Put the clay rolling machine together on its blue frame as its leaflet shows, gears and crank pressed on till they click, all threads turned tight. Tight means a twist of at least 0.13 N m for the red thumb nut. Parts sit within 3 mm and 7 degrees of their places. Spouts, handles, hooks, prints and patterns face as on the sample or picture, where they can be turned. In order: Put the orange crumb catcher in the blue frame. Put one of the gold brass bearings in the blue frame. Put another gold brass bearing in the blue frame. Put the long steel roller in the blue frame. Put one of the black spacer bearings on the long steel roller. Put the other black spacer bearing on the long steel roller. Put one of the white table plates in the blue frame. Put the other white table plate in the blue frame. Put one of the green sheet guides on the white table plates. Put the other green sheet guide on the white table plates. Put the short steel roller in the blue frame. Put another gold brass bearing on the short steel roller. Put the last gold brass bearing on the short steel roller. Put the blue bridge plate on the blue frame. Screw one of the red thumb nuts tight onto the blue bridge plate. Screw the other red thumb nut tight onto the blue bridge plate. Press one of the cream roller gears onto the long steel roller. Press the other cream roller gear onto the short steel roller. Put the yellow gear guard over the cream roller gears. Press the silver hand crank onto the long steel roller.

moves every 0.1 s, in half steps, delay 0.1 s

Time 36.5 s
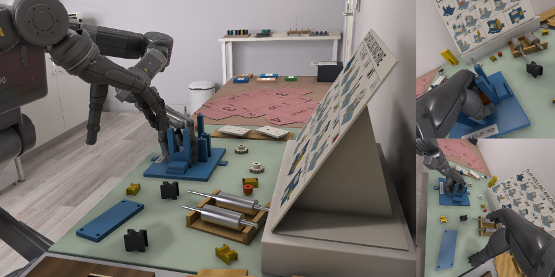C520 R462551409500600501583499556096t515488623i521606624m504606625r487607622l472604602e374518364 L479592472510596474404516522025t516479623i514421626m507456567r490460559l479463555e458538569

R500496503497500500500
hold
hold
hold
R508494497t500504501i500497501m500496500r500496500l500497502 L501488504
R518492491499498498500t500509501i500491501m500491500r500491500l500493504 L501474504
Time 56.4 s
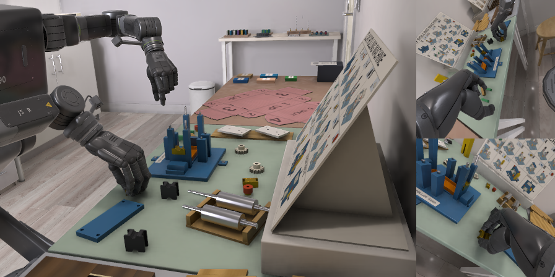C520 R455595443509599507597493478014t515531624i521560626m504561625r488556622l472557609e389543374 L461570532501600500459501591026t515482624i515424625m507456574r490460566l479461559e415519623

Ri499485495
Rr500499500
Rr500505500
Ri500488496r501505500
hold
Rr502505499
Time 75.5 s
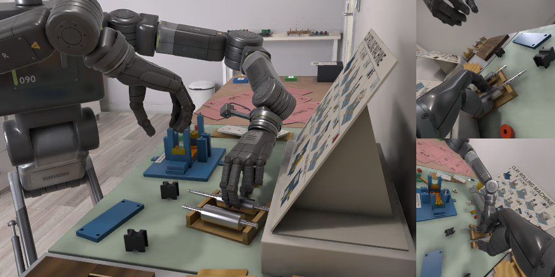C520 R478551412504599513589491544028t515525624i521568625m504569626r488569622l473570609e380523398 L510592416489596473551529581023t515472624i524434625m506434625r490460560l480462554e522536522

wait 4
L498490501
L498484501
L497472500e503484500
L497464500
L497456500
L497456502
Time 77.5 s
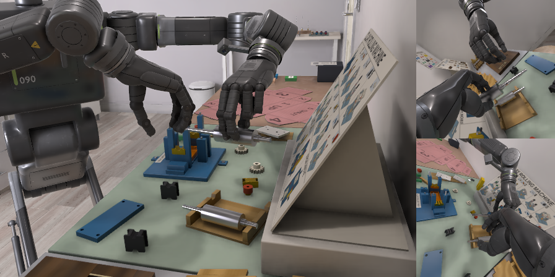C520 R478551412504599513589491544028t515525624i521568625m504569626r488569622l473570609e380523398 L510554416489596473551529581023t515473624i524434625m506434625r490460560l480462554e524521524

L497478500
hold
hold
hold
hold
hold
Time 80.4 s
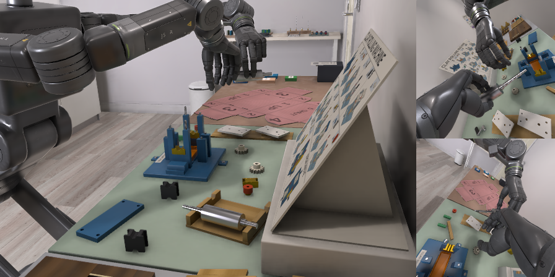C520 R502551501494599512540491591028t515525624i521568625m504569626r488569622l473570609e438523429 L524551525509596472486529595023t515473624i524434625m506434625r490460560l480462554e463520617

B494498534
B496499523
B498499511
hold
hold
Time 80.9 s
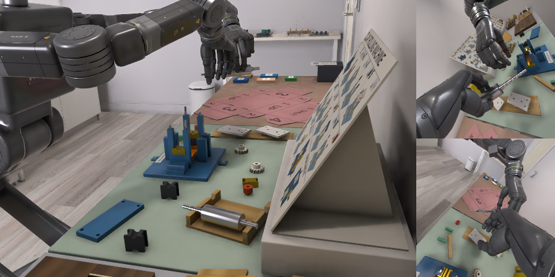C520 R500551514493599512531491595028t515525624i521568625m504569626r488569622l473570609e442523434 L520551539512596473478529593023t515473624i524434625m506434625r490460560l480462554e453520624

hold
hold
R496496498 L496494498
R495490491 L492486493500496500500
R497484480500502500500 L486478483500492500500
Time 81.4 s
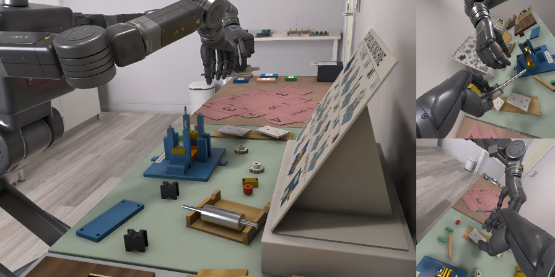C520 R500551513493599512531491595028t515525624i521568625m504569626r488569622l473570609e442523433 L520551539512596474477529593023t515473624i524434625m506434625r490460560l480462554e453520624

R495490458499504498500 L476478466502482499500
R492502438496504498500 L462482448502474499500
R489512425496506498500 L453486437500468500500
R491516421497506500500 L451488431500466500500
R493518417497506500500e471508447 L451492431500464500500
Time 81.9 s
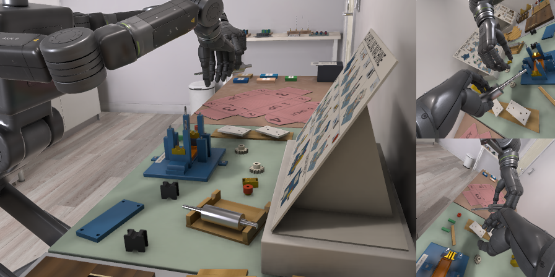C520 R499552498495599510535493593028t515525624i521568625m504569626r488569622l473570609e436525421 L512548527517596478458528586023t515473624i524434625m506434625r490460560l480462554e453515623

R492520412496508498500 L452492433498464501500
R491520408496508498500 L453492430497464500500e537482453
R491522408496506498500 L453492430499464498500e544480440
R491522408496506498500 L453494430499464498500
R491522408494508499500 L454496432500464500500
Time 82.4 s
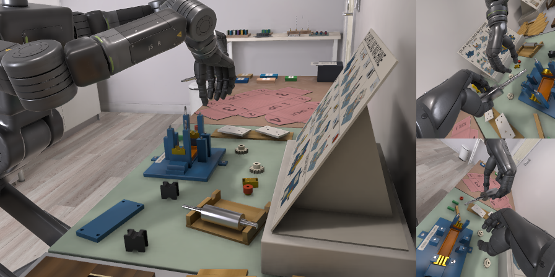C520 R498558474497600507541495591028t515525624i521568625m504569626r488569622l473570609e426528407 L500547508524596484432528568023t515473624i524434625m506434625r490460560l480462554e464511609

R491522408494508499500 L454500432500462500500
R491522408496508498500 L451506431499462498500
R491522408496508498500e463504466 L451520431499464498500e537494372
R491522411496506498500e465500469 L455536436500466500500e525502371
R493518419496506498500 L462554446500472500500e517522385
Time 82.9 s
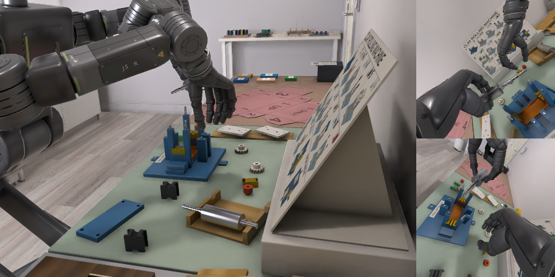C520 R496565448499600503548498588028t515525624i521568625m504569626r488569622l473570609e416530396 L488551490529595493414530541023t515473624i524434625m506434625r490460560l480462554e475509577

R494516434496506498500 L471570459500478500500e509538411
R496510452496504498500 L483572478500486500500e504542443
R497506470497502500500 L491568492e501542472
R497502487 L496562501498498501500e501538492
L497554502e500532497
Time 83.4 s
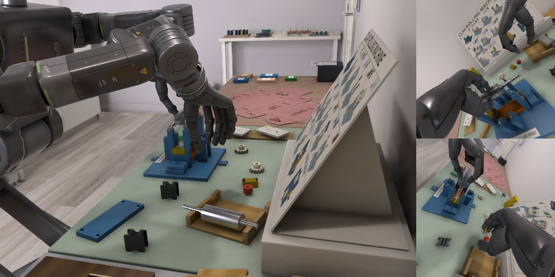C520 R495569433500600501551500586028t515525624i521568625m504569626r488569622l473570609e411530393 L483570482530595497409529528023t515473624i524434625m506434625r490460560l480462554e476520562

L497542502e499526496
L498528501e499518496
L498512501
hold
hold
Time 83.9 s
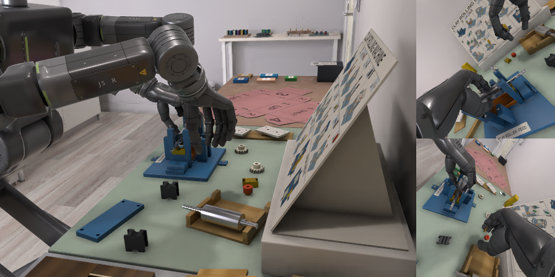C520 R495569433500600500551500586028t515525624i521568625m504569626r488569622l473570609e411531393 L482579482529596497408529528023t515473624i524434625m506435625r490460560l480462554e476524562

hold
L500496503
hold
R498498504 L501496504
L501496507
hold
R498496504
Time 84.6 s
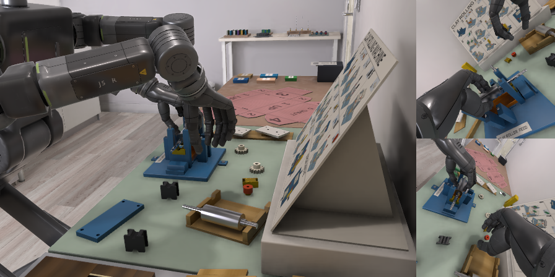C520 R495569434500600500551500586028t515525624i521568625m504569626r488569622l473570609e411531393 L483579482529596497408529528023t515473624i524434625m506435625r490460560l480462554e476524563

hold
hold
L500498500502502499500
L502502499
L500506500502502499500
L498506501503502500500
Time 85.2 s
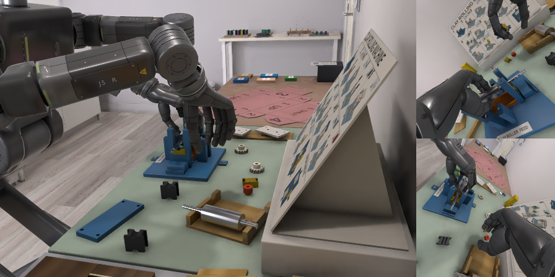C520 R495569434500600500551500586028t515525624i521568625m504569626r488569622l473570609e412531393 L483580482530595497409529529023t515473624i524434625m506434625r490460560l480462554e476525562

L498504501
L497500500
L497500500
L497498500497500500500
L498498501
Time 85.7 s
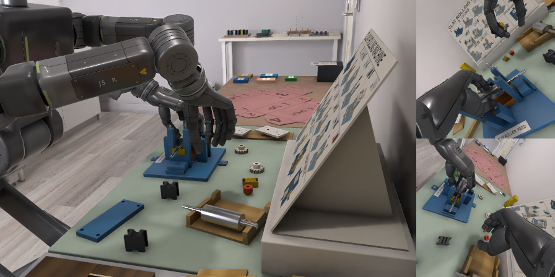C520 R495569434500600500551500586028t515525624i521568625m504569626r488569622l473570609e412530393 L483582482530596498409529530023t515473624i524434625m506435625r490460560l480462554e476525562

L498498504496500501500
L498498504494500502500
hold
hold
hold
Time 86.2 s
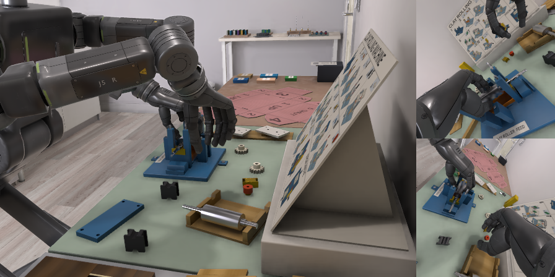C520 R495569434500600500551500586028t515525624i521568625m504569626r488569622l473570609e412531393 L483582482529596495409529529023t515473624i524434625m506435625r490460560l480462554e476526563

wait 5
L498498504
hold
hold
L498498501
hold
hold
Lt503469488i498517494m499516493l500501500
Lt501489497i499506498m500506498l499500500
Lt500501500i500499500m500499500l500499500
Lt500501500l501499500
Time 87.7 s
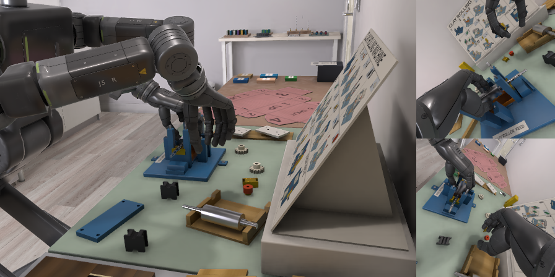C520 R495569434500600500551500586028t515525624i521568625m504569626r488569622l473570609e412531393 L483582482529596495409529529025t515474624i524434625m506434625r490460559l479462554e476527563

Lt500501500i500498500m500498500l501500500
L500500503t500501500i500498500m500498500
Lt500505500i500494500m500494500r500500501l500500501
Lt500507500i500494500m500492500r500500502l500500503
Lt500505500i500497500m501491500
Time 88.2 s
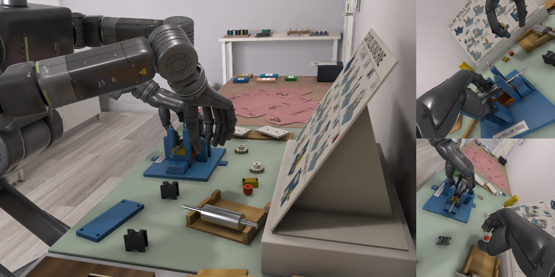C520 R495569434500600500551500586028t515525624i521568625m504569626r488569622l473570609e412531393 L483582482529596495409529529035t515479624i524427625m506431624r490460560l479462555e476527563

L500498503t500501500m501491501r500500502
Lm501491501r500500502l500500502
Lr500500502
Lm500492502r500500502
Lm500492502r500500502l500499501
Lr500500502
Rt500497500i500503500m500503500r500503500l500503500 L504498502m500492502l500499501
R494492502500498500500 L504486502m500492503r500500501
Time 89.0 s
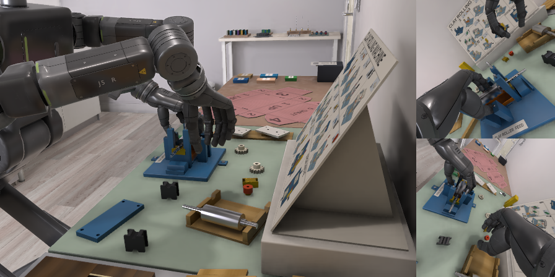C520 R495569434500600500551500586029t515525624i521569625m504569626r488570622l473571609e412531393 L482582482529596495409529529038t515480624i524427625m506427624r490460565l478461559e476527563

R484488502501494502500m500502500r500502500 L502474503e501480502
R470500503504486505500 L501462502
R454518506506478508500 L498454501m500499500
R442534505507474509500 L498442501m500506499
R440538504507472509500 L499430506m500507498e499458508
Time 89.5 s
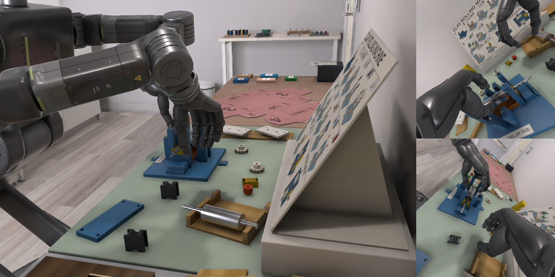C520 R486572434495600504537498593034t515522624i521571625m504571626r488572622l473573609e408533391 L483572482529596495409529529041t515480624i524427625m506421627r490460566l478461559e476520564

R444538506507474509500 L499422518501506502500
R454536506506480508500 L500424536502514503500
R471530505504486505500 L501450560505524506500
R484522505501492504500 L504476576507530509500
R492510503500496503500 L503496584506532511500e471494625
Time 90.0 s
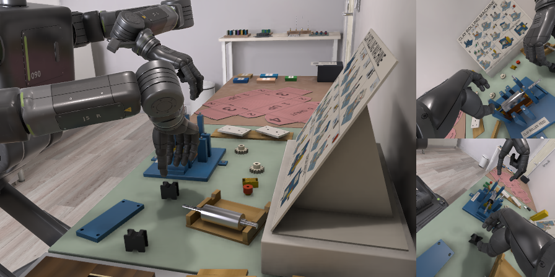C520 R475581435488599507521495598034t515522624i521571625m504571626r488572622l473573609e405538390 L483557493523597495414523545039t515480624i524427625m506426625r490460566l478461559e474511583

L501508583506534511500e460500628
L501516583507534509500
L503518582507532509500
L503520582506532511500
L503520582506534511500
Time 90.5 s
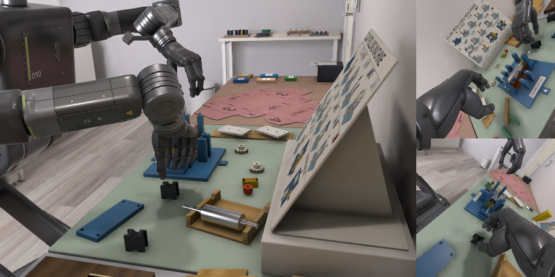C520 R475582435487599507521496598034t515522624i521571625m504571626r488572622l473573609e405538391 L484561516512599495430512570039t515480624i524427625m506426625r490460566l478461559e460514615

L502520580507534509500
L503520579507532509500
L502518574507530509500
L501516566506528508500
L501512550505522506500
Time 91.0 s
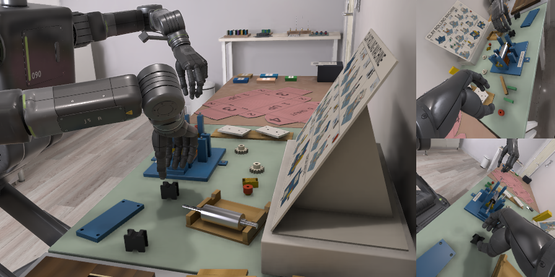C520 R475582435487599507521496598034t515522624i521571625m504571626r488572622l473573609e405538391 L484567536502600498453502588039t515480624i524427625m506426625r490460566l478461559e444517632

L500508533504514505500
L500502516502508503500
L498500504
hold
hold
hold
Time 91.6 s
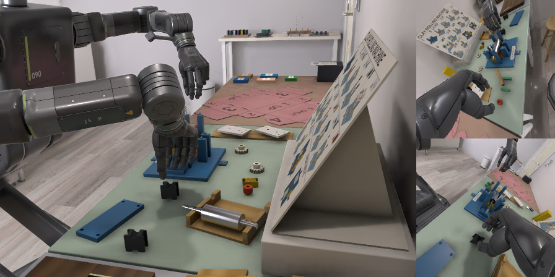C520 R475582435487599507521496598034t515522624i521571625m504571626r488572622l473573609e405538391 L484568541500600500459500591039t515480624i524427625m506426625r490460566l478461559e441518633

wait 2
R499500498
L499498498
hold
L497498500
hold
R497504500
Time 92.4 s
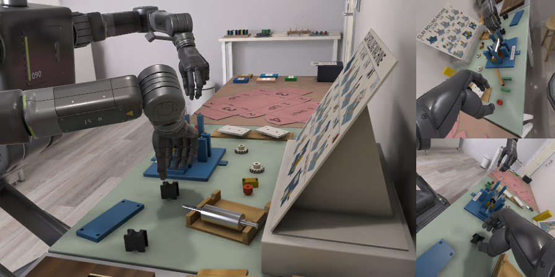C520 R475582435487599507521496598034t515522624i521571625m504571626r488572622l473573609e405539391 L484568541500600500459500591039t515480624i524427625m506426625r490460566l478461559e442518633

R497518500
R499528498
R500532500
R500530500
R497526500
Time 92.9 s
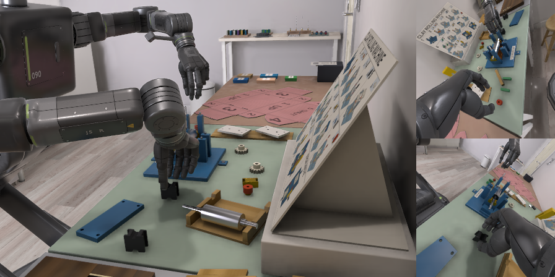C520 R475589435487599507521496598034t515522624i521571625m504571626r488572622l473573609e405542392 L484569541500600500459500591039t515480624i524427625m506426625r490460566l478461559e442518633

R497518500
hold
hold
hold
Rt500505500i500496500m500494500r500495500l500496500
hold
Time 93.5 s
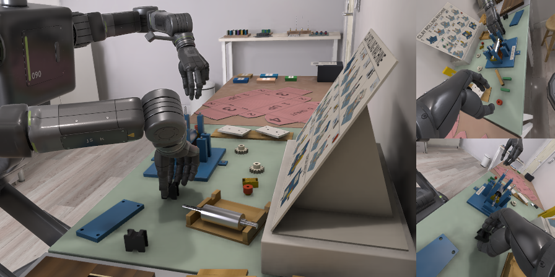C520 R475592435487599507521496598032t515523624i521571625m504570626r488571622l473573609e405543392 L484568541500600500459500591039t515480624i524427625m506426625r490460566l478461559e442518633

Rt500505500i500496500m500494500r500495500l500496500
Rt500504500i500495500m500494500r500495500l500495500
Rt500504500m500494500r500495500l500495500
Ri500495500m500494500r500495500l500495500
Rt500504500i500495500m500494499r500495500l500495500
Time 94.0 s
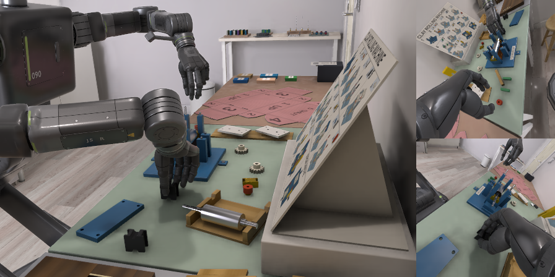C520 R475592435487599507521496598018t515529624i521563625m504561626r488562622l472565609e405543392 L484568541500600500459500591039t515480624i524427625m506426625r490460566l478461559e442518633

Rt500499500i500495500m500500499r500495500l500495500
Rt500501500i500499500m500498499r500494500l500494500
Rt500510497i500497498m500496498l500495500
Rt501520494i500493497m500494498
Rt502525491i500489496m501493497
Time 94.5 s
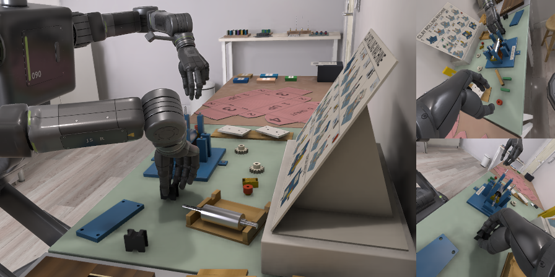C520 R475592435487599507521496598015t516530624i521561625m504559625r488555622l472557609e405543392 L484568541500600500459500591039t515480624i524427625m506426625r490460566l478461559e442518633

Rt502523492m501492497
Rt501521492i499488496
Rt501521493
Rm500491496
hold
